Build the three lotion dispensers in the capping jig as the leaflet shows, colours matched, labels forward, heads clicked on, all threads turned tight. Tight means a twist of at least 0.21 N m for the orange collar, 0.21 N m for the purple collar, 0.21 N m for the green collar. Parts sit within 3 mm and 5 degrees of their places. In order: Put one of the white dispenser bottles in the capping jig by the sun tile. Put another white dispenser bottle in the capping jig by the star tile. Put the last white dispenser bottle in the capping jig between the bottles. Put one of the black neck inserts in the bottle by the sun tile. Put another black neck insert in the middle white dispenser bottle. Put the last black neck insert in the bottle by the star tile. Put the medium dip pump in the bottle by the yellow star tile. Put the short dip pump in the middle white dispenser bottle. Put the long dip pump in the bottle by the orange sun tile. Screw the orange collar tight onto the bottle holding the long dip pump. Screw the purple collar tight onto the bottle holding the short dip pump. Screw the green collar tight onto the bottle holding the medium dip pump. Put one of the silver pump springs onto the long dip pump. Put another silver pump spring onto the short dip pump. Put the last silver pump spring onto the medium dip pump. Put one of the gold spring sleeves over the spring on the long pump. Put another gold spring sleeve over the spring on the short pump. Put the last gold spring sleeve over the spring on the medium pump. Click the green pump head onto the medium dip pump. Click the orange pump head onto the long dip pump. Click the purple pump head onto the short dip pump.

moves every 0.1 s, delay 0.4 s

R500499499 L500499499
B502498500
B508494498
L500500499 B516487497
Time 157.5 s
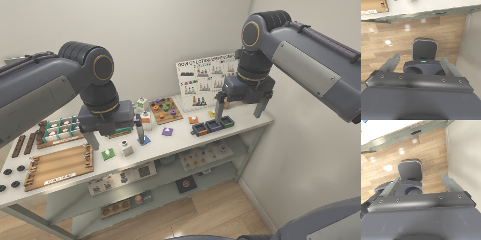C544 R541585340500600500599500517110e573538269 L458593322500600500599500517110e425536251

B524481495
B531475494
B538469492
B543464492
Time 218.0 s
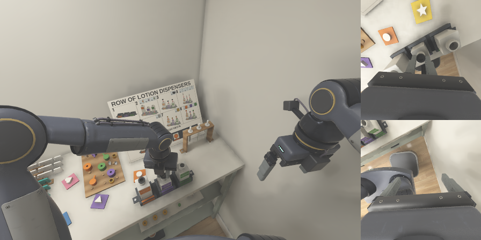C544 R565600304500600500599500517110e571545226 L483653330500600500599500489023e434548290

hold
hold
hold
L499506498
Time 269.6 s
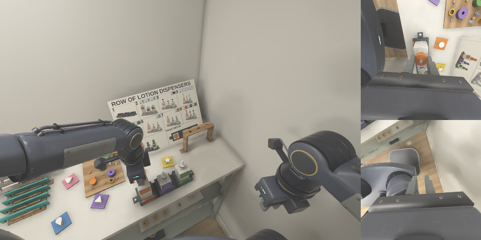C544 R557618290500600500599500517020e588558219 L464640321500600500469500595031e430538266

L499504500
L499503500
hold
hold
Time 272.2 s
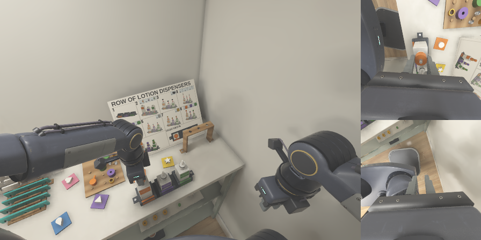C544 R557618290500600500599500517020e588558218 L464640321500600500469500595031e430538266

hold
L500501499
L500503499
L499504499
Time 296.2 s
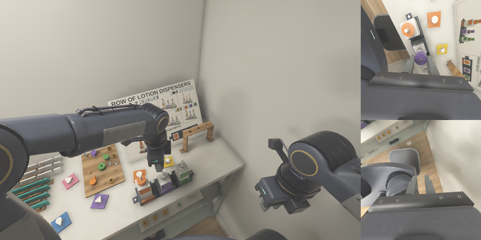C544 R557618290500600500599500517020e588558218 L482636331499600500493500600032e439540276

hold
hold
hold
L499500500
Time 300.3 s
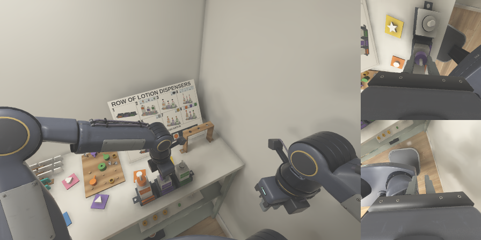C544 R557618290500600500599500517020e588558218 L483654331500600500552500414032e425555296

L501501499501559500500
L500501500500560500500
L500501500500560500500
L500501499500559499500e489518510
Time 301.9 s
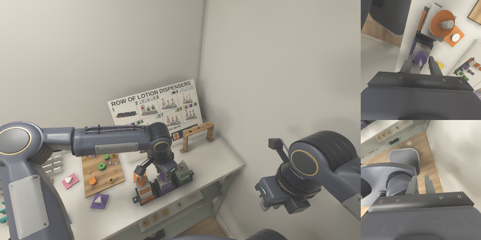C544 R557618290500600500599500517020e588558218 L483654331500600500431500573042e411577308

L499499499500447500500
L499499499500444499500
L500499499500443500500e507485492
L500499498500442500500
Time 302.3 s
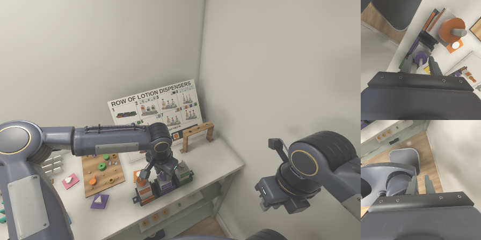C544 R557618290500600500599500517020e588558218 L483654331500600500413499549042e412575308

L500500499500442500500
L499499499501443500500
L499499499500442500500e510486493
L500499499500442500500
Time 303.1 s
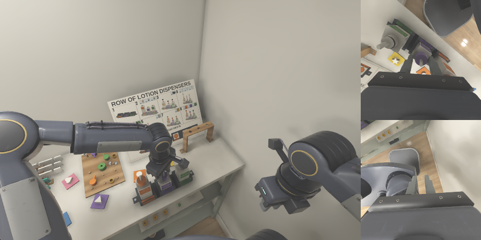C544 R557618290500600500599500517020e588558218 L483654330500600500446500416042e419562301

L500499499500443500500
L500500499500443500500
L500499499500443500500
L499499499500444500500
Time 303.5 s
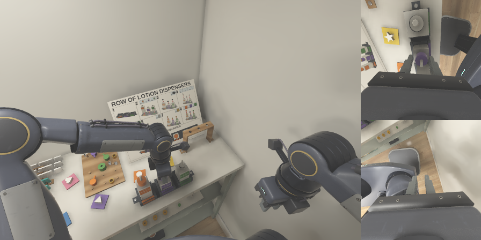C544 R557618290500600500599500517020e588558218 L483654331500600500536500407042e424557298

L500499499501442500500e512491492
L500500499500443500500
L500500499500444500500
L499499499500449500500
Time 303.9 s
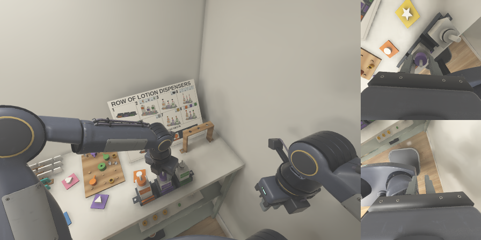C544 R557618290500600500599500517020e588558218 L483654331500600500593500463042e429552294

L499499499500459500460
L499500499500476500460
L500500499500491500460
L500500499501499500468
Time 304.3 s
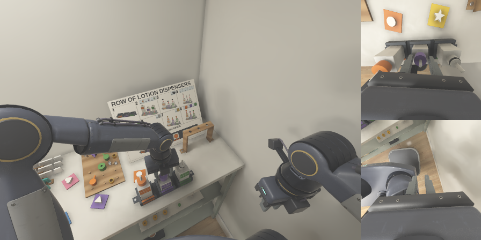C544 R557618290500600500599500517020e588558218 L483654331500600500591500542042e435549291

hold
L499499500500500500500
hold
hold
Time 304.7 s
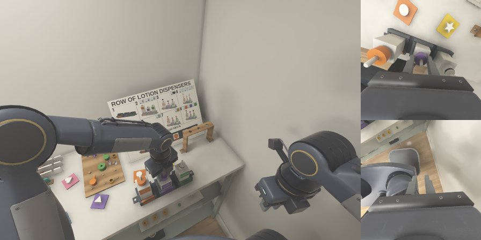C544 R557618290500600500599500517020e588558218 L483654331500600500574500567032e438547289

L500500499
L500500499501503500500
L499500499500517500500
L499500499500534500500
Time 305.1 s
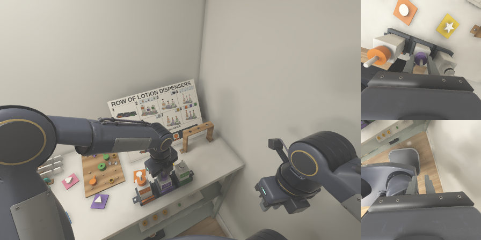C544 R557618290500600500599500517020e588558218 L483654331500600500574500567032e438547289

L499500500500548500500
L500500500500557500500e483509510
L500500500500560500500
L500500500500562499500
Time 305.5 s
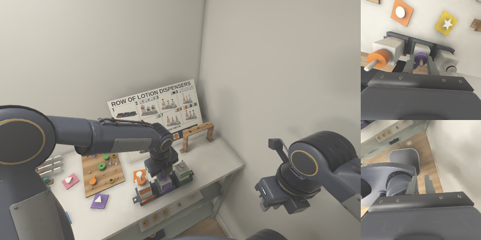C544 R557618290500600500599500517020e588558218 L483654330500600500584500554032e437547289

L499500500500561499500
L499500499500562500500
L500500499501562500500
L500500500501561500500e485513509
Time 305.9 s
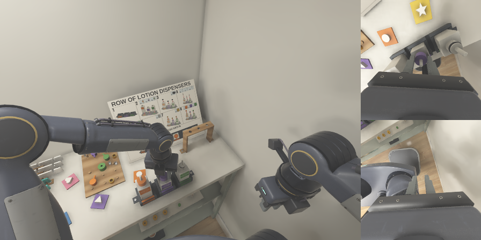C544 R557618290500600500599500517020e588558218 L483654330499600500599501488032e432551293

L499500500500561500500
L499500500500562500500
L499500500500562500500
L500499499501561500500e487515509
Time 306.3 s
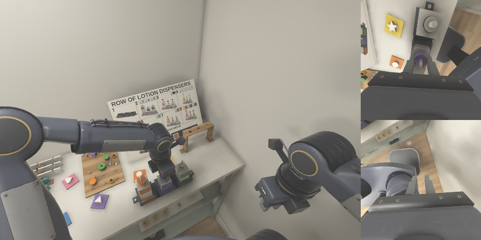C544 R557618290500600500599500517020e588558218 L483654330500600500545500411032e426555296

L500500499501561500500
L500500500500560499500
L500500500500554499500
L500499500500547499500
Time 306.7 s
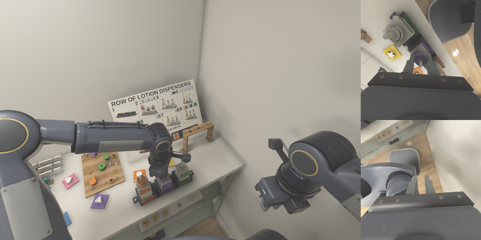C544 R557618290500600500599500517020e588558218 L483654330500600499471499404032e420561300

L500499499501539500500e493512506
L500500499500533500500
L500500499500525500500
L500500500500518499500
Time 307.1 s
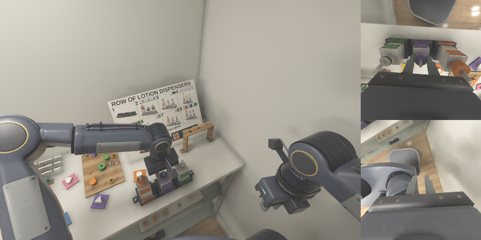C544 R557618290500600500599500517020e588558218 L483655330500600500407500464032e416567304

L500500500501510499500
hold
hold
L500500500500501500511
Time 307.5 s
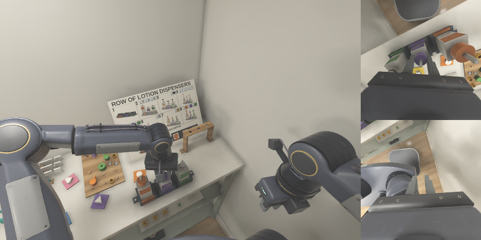C544 R557618290500600500599500517020e588558218 L483655330499600500400499506032e413571306

hold
hold
hold
hold
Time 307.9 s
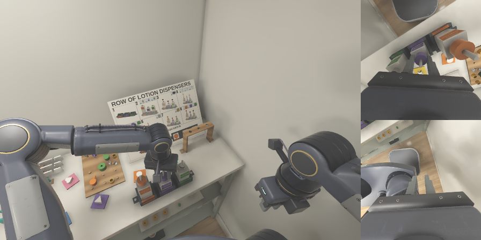C544 R557618290500600500599500517020e588558218 L483655331500600500401500512032e413572306

hold
L500497498
L500486498
L498472499500498500500
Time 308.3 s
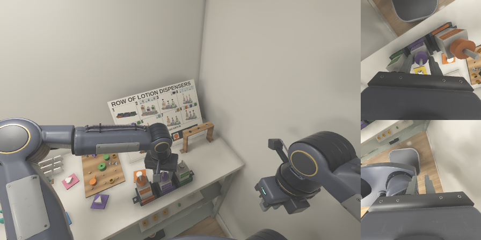C544 R557618290500600500599500517020e588558218 L483655331499600500401499513043e413572306

L492460501500491500500
L486456503500483499500
L479468505500474500500
L473486506500468500500e488488480
L471503507500466500500e488494484
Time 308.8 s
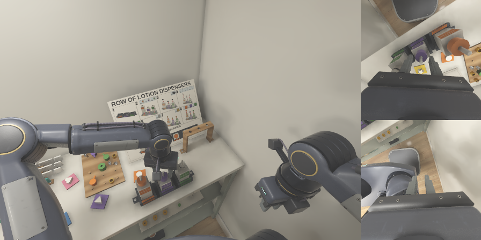C544 R557618290500600500599500517020e588558218 L483651330500600500401500512043e413569304

L471510507500465500500e489495486
L471513507500465500500e491496487
L470513507500464500500e492496488
L471513507500465500500e493496489
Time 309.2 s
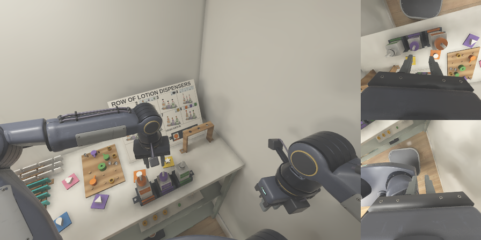C544 R557618290500600500599500517020e588558218 L475637333500600500402500478043e409562295

L470512507500465501500e494496491
L471513507500465501500
L471513507500465500500
L471513507501464500500
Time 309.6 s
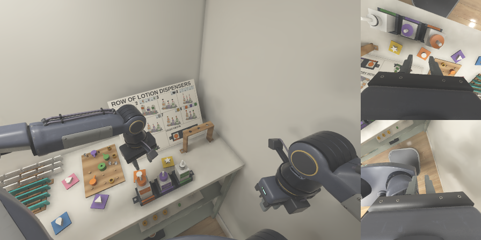C544 R557618290500600500599500517020e588558218 L463641336500600500425500433043e405560289

L471513507501465500500
L471513507500465500500
L470513508500464500500
L471512507500465500500
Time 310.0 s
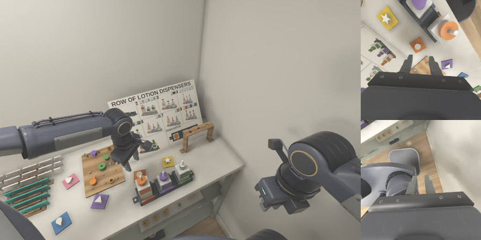C544 R557618290500600500599500517020e588558218 L451647339500600500467500405043e402559286

L471512507500465500500e495504499
L471513507500465500500e495505501
L471514507500464501500e496505502
L472513507500465501500
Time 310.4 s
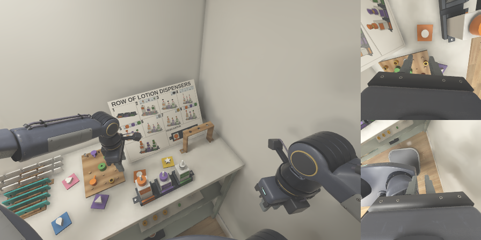C544 R557618290500600500599500517020e588558218 L439653343500600500518500402043e401559284

L471513507500465500500
L472512507501466500500
L473512507501467500500
L478510505500473500500
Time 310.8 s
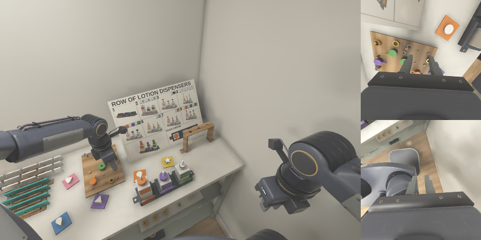C544 R557618290500600500599500517020e588558218 L427658346500600500564500423043e399560284

L484507503500480500500
L492502502500490501500
hold
L500499499500500500500
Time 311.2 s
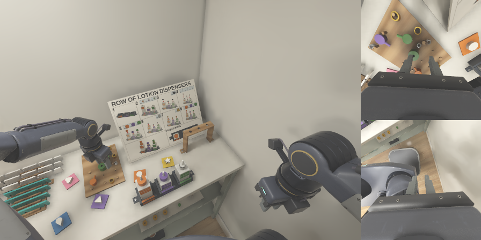C544 R557618290500600500599500517020e588558218 L417663349500600500590500457043e398562286

hold
L500500499
L501504499
L501509498
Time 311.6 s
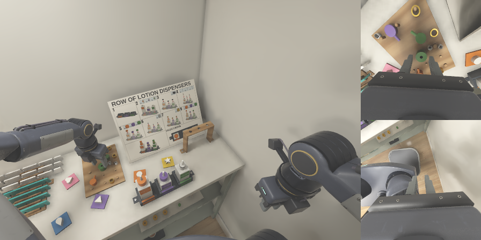C544 R557618290500600500599500517020e588558218 L411666351500600500598500481043e398563287

L501511498
L500510499
L500506499
hold
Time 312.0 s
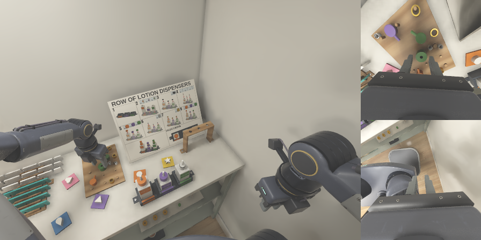C544 R557618290500600500599500517020e588558218 L411666350500600500598500481043e398564287

hold
L500499499500500500478
hold
hold
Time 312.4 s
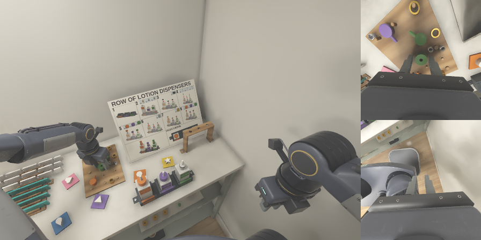C544 R557618290500600500599500517020e588558218 L411671350500600500598500481043e398565289

hold
hold
hold
L501499499
hold
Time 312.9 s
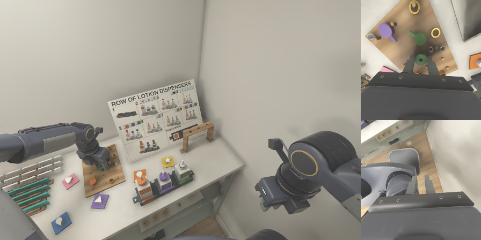C544 R557618290500600500599500517020e588558218 L411671350500600500598500481032e398565289

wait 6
L502487499
L504475499501498500500
L514464498501492500500
L525461496500486500500
L538466495500480500500e518481492
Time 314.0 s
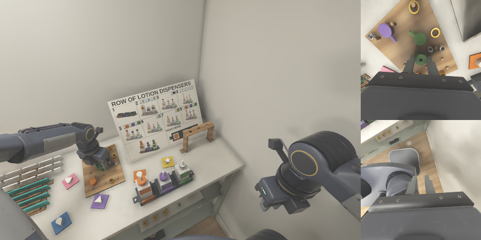C544 R557618290500600500599500517020e588558218 L411671350500600500598500481032e398565289

L545476493499475500500e519485497
L550482493499472500500e521487501
L550483494500472500500
L550484493500472500500
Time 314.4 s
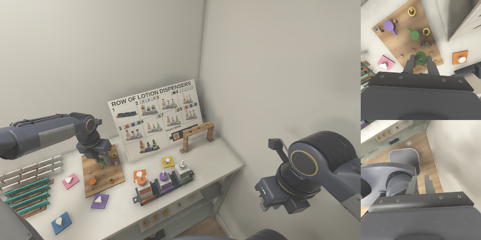C544 R557618290500600500599500517020e588558218 L417658350500600501600500491032e402558284

L550484493500472499500
L551484493500471499500
L550484494500472500500
L551484494500472500500
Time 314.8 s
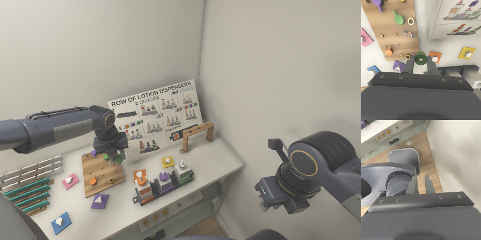C544 R557618290500600500599500517020e588558218 L436649347499600500596501528032e411552284

L551484493500471500500
L550484493501471499500
L549484493501472499500
L549484494500472500500e527499505
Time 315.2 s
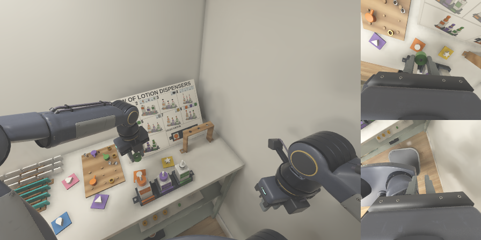C544 R557618290500600500599500517020e588558218 L459642344499600500574500567032e421548285

L549485494500472500500
L550489494500472500500
L545496494500474499500
L529508496500483499500
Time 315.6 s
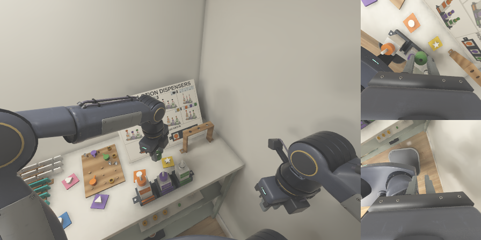C544 R557618290500600500599500517020e588558218 L480636342500600500541500591032e433546286

L512515497500492500500
L502512499
hold
L499500499
